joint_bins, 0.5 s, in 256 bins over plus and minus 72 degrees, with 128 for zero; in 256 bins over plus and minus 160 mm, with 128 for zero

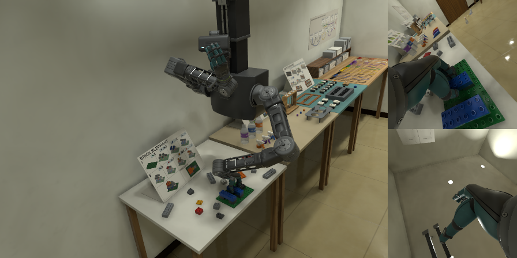R joints 127 -7 -97 93 -25 -96 -31, 397 159 1603, 11 -41 91, 63 73 25, 96, tips 15 -12 123, 21 106 124, 4 106 125, -13 107 122. L joints 55 45 -94 106 91 -87 -119, 291 176 803, 0 -1 -100, 100 0 0, 25, tips 15 -25 124, 24 -65 125, 6 -66 125, -10 -43 56. Torso joints 402. Base. Camera 1350 999 1862, -62 -64 -44, -68 73 -11

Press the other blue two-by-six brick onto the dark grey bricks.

128 128 128 128 128 128 128 255 128 128 128 128 128 128 128 128 128 128 128 128 128 128 128 128 128 128 128 28 129 128 128 128 128 128 128 128 128 128 128 128 128 128 128 128
